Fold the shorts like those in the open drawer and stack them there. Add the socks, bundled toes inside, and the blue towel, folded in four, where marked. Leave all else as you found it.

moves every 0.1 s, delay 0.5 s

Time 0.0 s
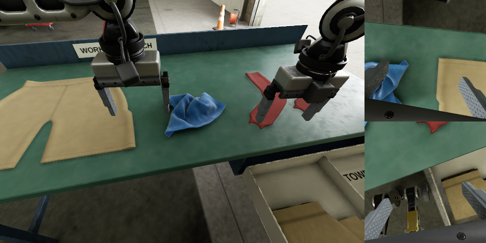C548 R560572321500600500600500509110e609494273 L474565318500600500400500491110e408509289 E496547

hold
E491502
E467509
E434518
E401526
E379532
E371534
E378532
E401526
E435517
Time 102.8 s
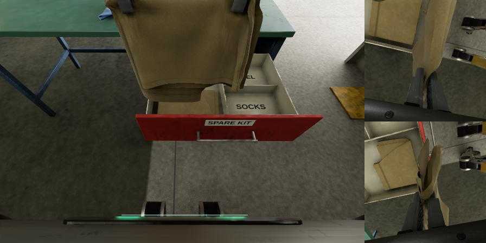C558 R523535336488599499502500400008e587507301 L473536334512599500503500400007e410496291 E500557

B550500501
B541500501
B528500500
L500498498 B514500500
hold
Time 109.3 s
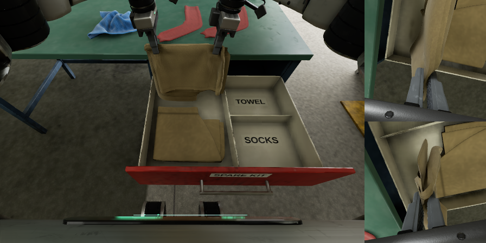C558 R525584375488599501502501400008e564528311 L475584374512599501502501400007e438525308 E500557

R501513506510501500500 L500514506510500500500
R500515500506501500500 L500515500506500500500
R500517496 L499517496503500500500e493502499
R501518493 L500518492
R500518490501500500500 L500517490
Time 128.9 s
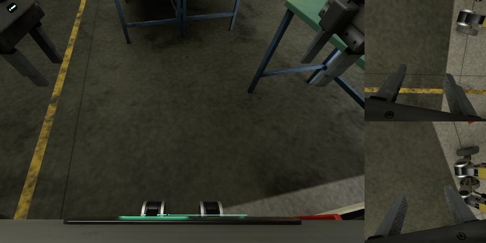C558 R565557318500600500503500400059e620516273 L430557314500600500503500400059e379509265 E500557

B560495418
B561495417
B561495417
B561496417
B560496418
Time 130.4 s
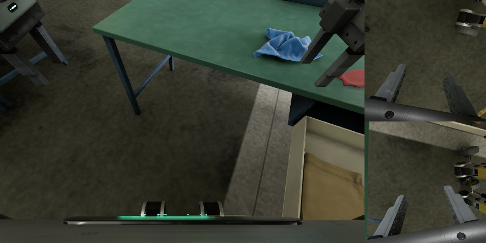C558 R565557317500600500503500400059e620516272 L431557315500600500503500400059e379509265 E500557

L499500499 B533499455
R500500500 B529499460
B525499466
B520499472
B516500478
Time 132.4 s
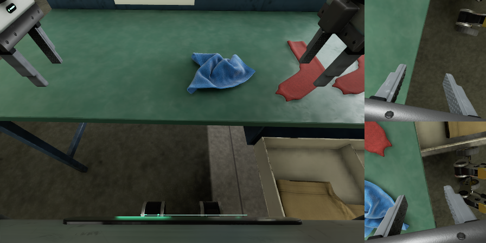C558 R565557318500600500504500400059e620516270 L430557314500600500503500400059e379509261 E500557

B540500500
B530500500
B519500500
hold
hold
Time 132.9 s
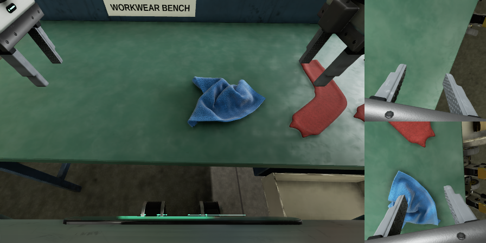C558 R565557318500600500504500400059e620516273 L430557314500600500503500400059e379509264 E500557

hold
hold
L500500501500499500500
hold
hold
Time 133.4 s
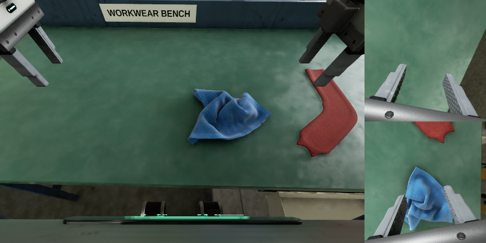C558 R565557318500600500504500400059e620516273 L430557314500600500503500400059e379509264 E500557

hold
E498499
E481495
E452487
E419478
E392471
E381468
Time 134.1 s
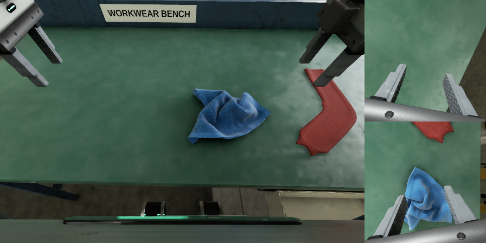C558 R565557318500600500504500400059e620516273 L430557314500600500504500400059e379509264 E500557

E386470
E410476
E444485
hold
hold
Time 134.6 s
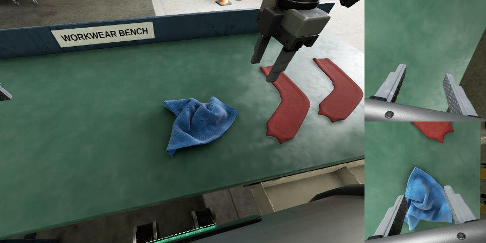C554 R538559332500600500532500405059e603518305 L410558290500600500532500405059e375511227 E483553

hold
hold
hold
hold
R510500508500504500500
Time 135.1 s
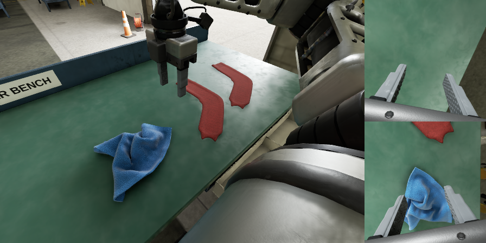C547 R491561336500600500570500429059e562520341 L394561243500600500570500429059e390513172 E458546

R520501516500508500500
R530502523500512500500
R536503528500514500500
R537505529500515500500
R536507529500516500497
R535508527500516500500
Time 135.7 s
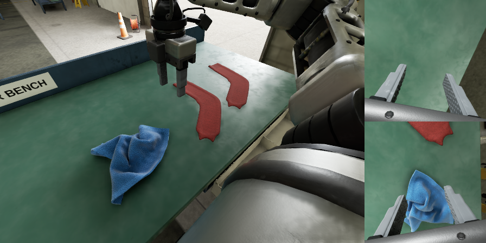C546 R493561339500600500568500427059e562521341 L394561242500600500571500429059e390513170 E457546

R534510526501516499500
R532511524501516499500
R530512523500516500500
R528514522500516500500
R527515521500515500497
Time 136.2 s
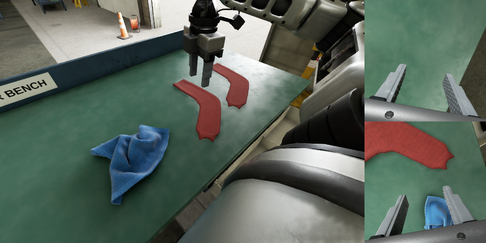C546 R511564354499600499545500411056e577526334 L393561242500600500571500429059e390513170 E457546

R526516520500515500500
R525517518500516499500
R523518517501516499500
R522518516501516500500
R521519515500516500500
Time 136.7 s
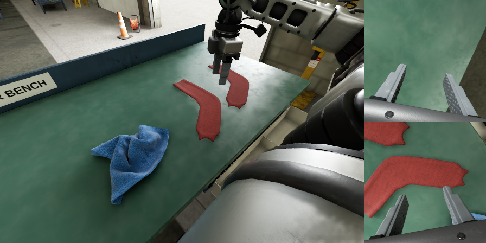C546 R528571368500600500516500401056e586530328 L393561242500600500571500429059e390513170 E457546

R519521514500515500497
R517521512501515500500
R517522511501514500500
R515527510500509500500
R513532509
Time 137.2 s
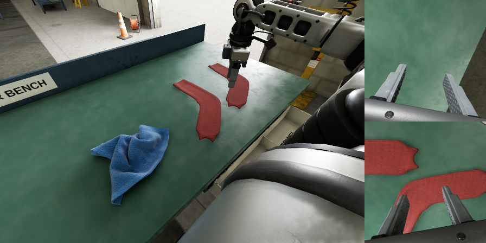C546 R542581379500600500482500402053e590531325 L393561242500600500571500429059e390513170 E457546

R511533506
R508530505
R505524503
R504518502
R502509501
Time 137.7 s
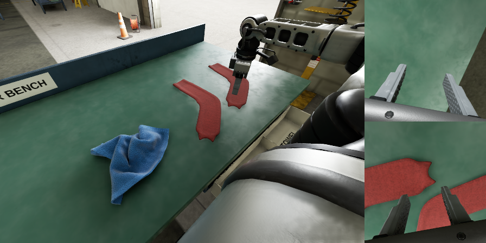C546 R550594384500600500463500407050e590532324 L393561242500600500571500429059e390513170 E457546

hold
hold
hold
hold
R500500500
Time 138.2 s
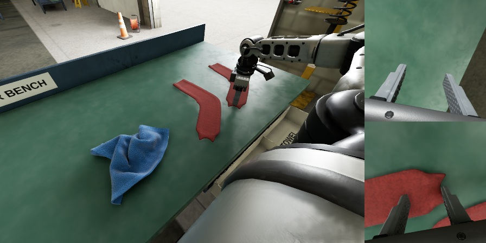C546 R554608386500600500463500407050e588533326 L393561242500600500571500429059e390513170 E457546

R500502500
R500503500
R500503500
R500502500
R500502500
R500503500
R500503500
R500502500500500500493
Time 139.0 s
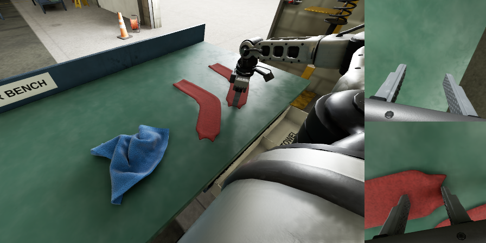C546 R554608386500600500463500407050e588533326 L393561242500600500571500429059e390513170 E457546

R500501500
R500502500
R500503500
R500503500500500500492
hold
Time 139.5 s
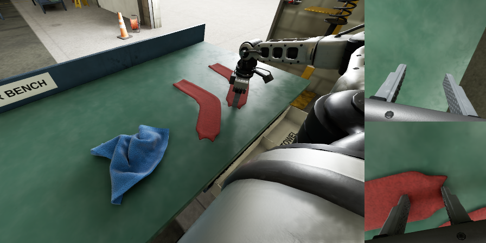C546 R554610386500600500463500407050e588533327 L393561242500600500571500429059e390513170 E457546

hold
hold
R500503499499500500493
hold
hold
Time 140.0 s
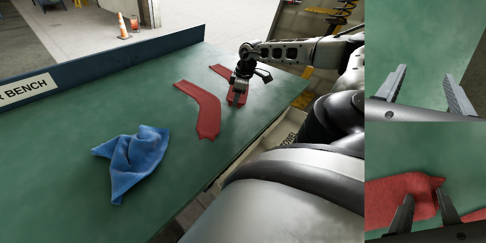C546 R554610387500600500463500407035e588533327 L393561242500600500571500429059e390513171 E457546

hold
R500503500500500500493
hold
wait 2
R500503499499500500492
hold
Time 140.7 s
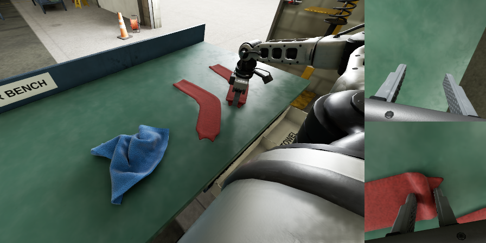C546 R554610387500600500463500407028e588533327 L394561242500600500571500429059e390513170 E457546

hold
hold
R501503499500500500495
hold
R501504499499500500500
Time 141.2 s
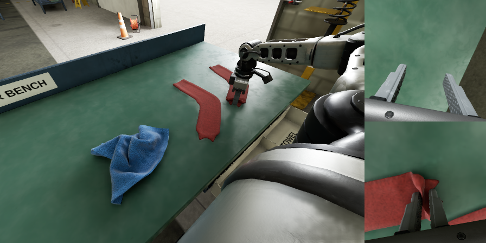C546 R554610387500600500463500407013e588533327 L393561242500600500571500429059e390513170 E457546

hold
R501503499499500500495
hold
hold
hold
hold
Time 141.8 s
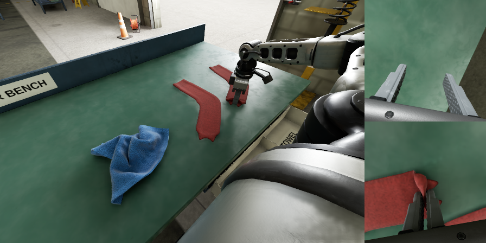C546 R554610387500600501463500407007e588533327 L394561242500600500571500429059e390513171 E457546

R501504500
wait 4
R501503500
R501497501500499499500
R501489503501498498500
R501479505502497497500
R500472507502497496500
R500470508502497496500
R500470509502496496500
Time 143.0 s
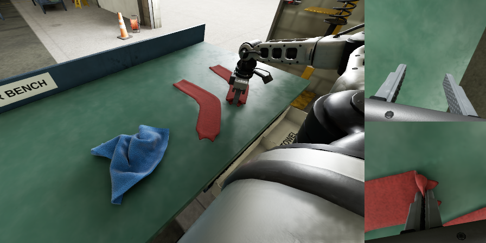C546 R554610387500600500463500407003e588533327 L394561242500600500571500429059e390513171 E457546

R500470509502496496500
R499471510503497496500
R499471511504497495500
R500471511505497495500
R500470512505497496500
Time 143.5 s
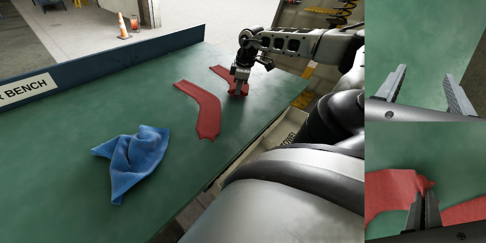C546 R554599390505600504468505405003e588532327 L393561242500600500571500429059e390513170 E457546

R499469513505497496500
R499470513505497496500
R499470513505497496500
R499470514506497496500
R498470514506497495500
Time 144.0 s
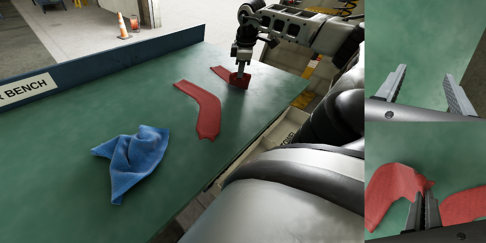C546 R554582395513599511475514404003e586531328 L393561242500600500571500429059e390513170 E457546

R497471514505497495500
R496472515505497496500
R496473515506497496500e487490508
R495473514506497496500e489489505
R494474514506498496500
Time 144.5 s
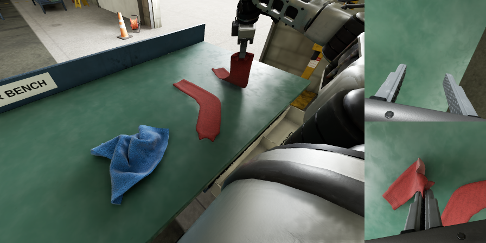C546 R553565403519596522481525405003e581529332 L393561242500600500571500429059e390513170 E457546

R493477513506498496500
R491479513505497496500
R489479513505497497500
R486480513506497498500
R484481512506497498500
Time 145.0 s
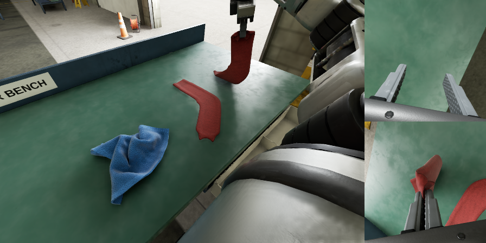C546 R551549410524591532489536407003e574524336 L393561242500600500571500429059e390513170 E457546

R482482511505497498500
R479482511505497498500
R476483511506497498500
R475484510506497498500
R474484510505497498500
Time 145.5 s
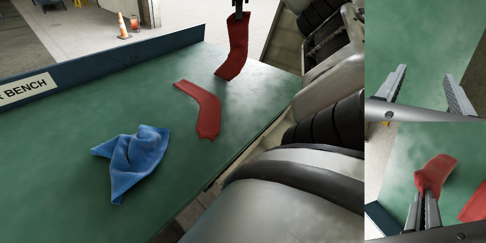C546 R544536418528586544496547412003e564518340 L393560242500600500571500429059e390513170 E457546

R472485510505496498500
R470486510505497498500
R469487509505497499500
R471489508505497499500
R476491507505498499500
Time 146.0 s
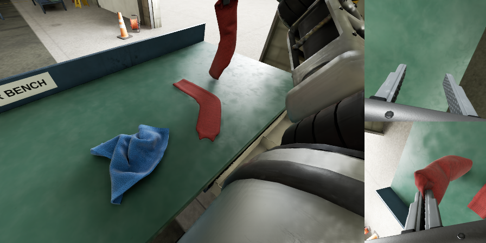C546 R533527423528580553502554416003e555515341 L393560242500600500571500429059e390513170 E457546

R481494505503498499500
R487496504502499499500
R493498502
R498500500501499500500
R500500500
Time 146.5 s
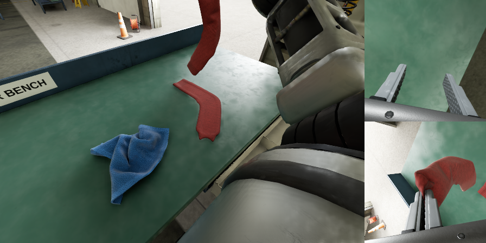C546 R517519428527575561508561421003e541510342 L394560242500600500571500429059e390513170 E457546

R501500500500500500500
hold
hold
hold
hold
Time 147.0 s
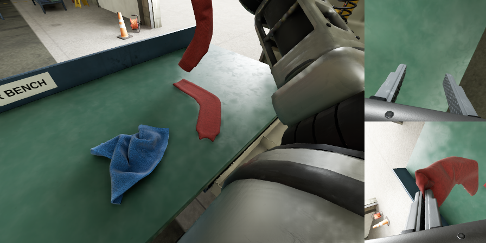C546 R510518429526572565511564424003e536509342 L393560242500600500571500429059e390513170 E457546

hold
hold
hold
hold
hold
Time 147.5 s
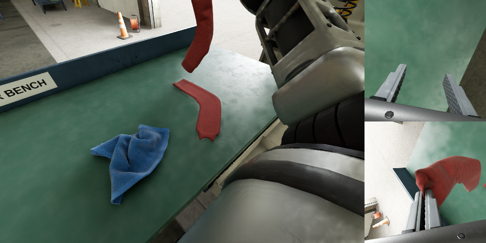C546 R510518429526572564510564424003e536508342 L393560242500600500571500429059e390513170 E457546

hold
hold
hold
hold
hold
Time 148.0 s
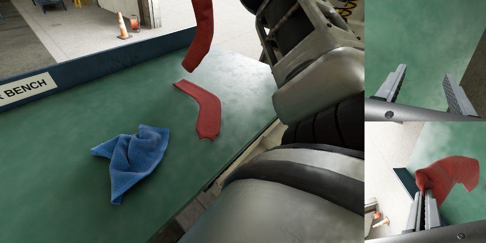C546 R510518429526572564510564424003e536508342 L393560242500600500571500429059e390513170 E457546

hold
hold
hold
hold
R493502505501499500500
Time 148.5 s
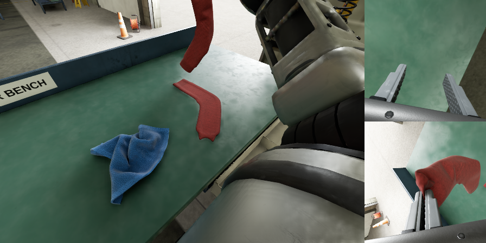C546 R511518429526572564510564424003e536508342 L393560242500600500571500429059e390513170 E457546

R486504510501498500500
R481507511502497500500
R480509509502496500500
R485511504502496500500
R490512498502497501500
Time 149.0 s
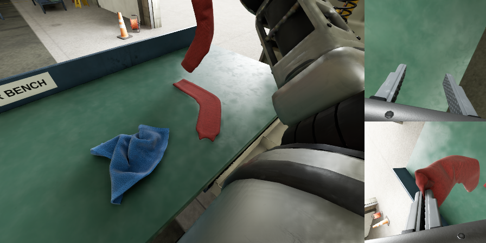C546 R510518430526572564510564424003e536508342 L393560242500600500571500429059e390513170 E457546

R497514492501498501500
R502516486
R505516482
R506517481499500500500
R505516481498500499500
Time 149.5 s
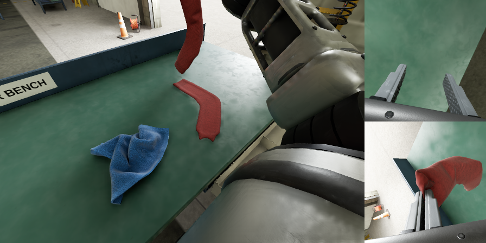C546 R501522433522570568515567427003e528510342 L394560242500600500571500429059e390513170 E457546

R504516482497500499500
R504516482497500500500
R504515482497500500500
R504515482497500499500
R504515482497500499500
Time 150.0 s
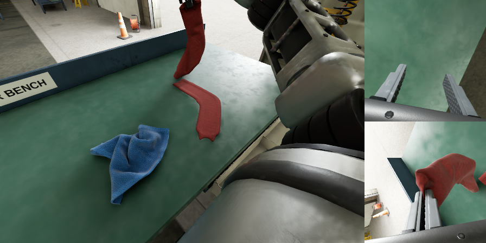C546 R503531425521570568515567427003e543516344 L393560242500600500571500429059e390513170 E457546

R504515482497500500500
R504515482497500500500
R504515482497500499500
R504516482497500499500
R504516483497500500500
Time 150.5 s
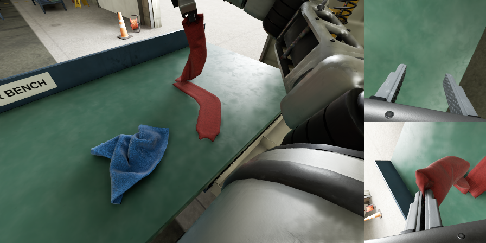C546 R505540415522573565516562424003e552520343 L393560242500600500571500429059e390513170 E457546

R504516483497501500500
R504516482497501500500
R503516482498501501500
R504516483498502502500
R504516483497502501500
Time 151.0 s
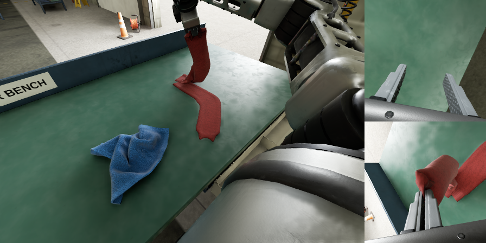C546 R508548405522576561517558421003e558524342 L393560242500600500571500429059e390513170 E457546

R503516483497501501500
R504516483498501501500
R504516483498501501500
R504517483497501501500
R504517484497502502500
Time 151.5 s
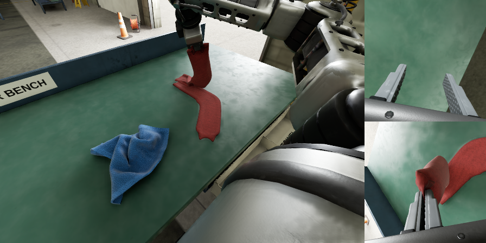C546 R510557395523579557513555418003e564527341 L393560242500600500571500429059e390513170 E457546

R504517483497502502500
R503517483497501501500
R503517484498501501500
R503515486498502501500
R503512488498501501500
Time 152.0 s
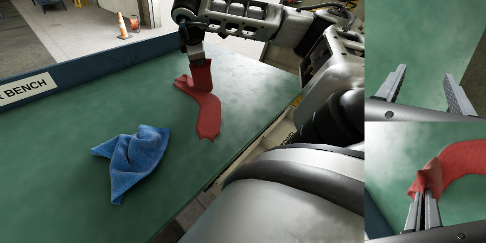C546 R512566386522582552510551415003e569529339 L393560242500600500571500429059e390513170 E457546

R502509491498501501500
R502506494
R501504497499500500500
R500501499
hold
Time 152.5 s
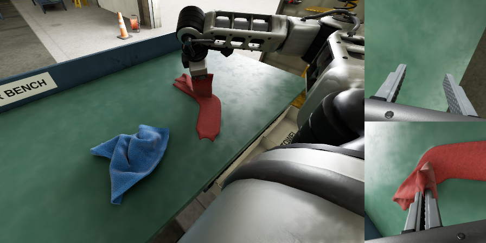C546 R514575377522585548507548413003e573531337 L393560242500600500571500429059e390513170 E457546

hold
hold
hold
R501504497498501501500
R503509492496501502500
R504513488494502503500
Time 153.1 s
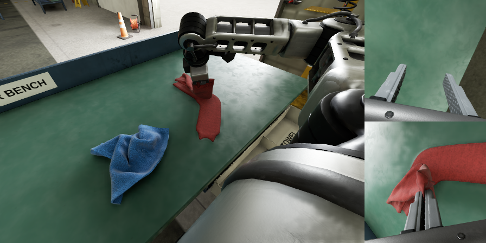C546 R515578375521586547506547412003e574532336 L393560242500600500571500429059e390513170 E457546

R505515486492503504500
R505516485491503505500
R505516485491502505500
R505516485492502504500
R504517485492503504500
R503517485491503504500
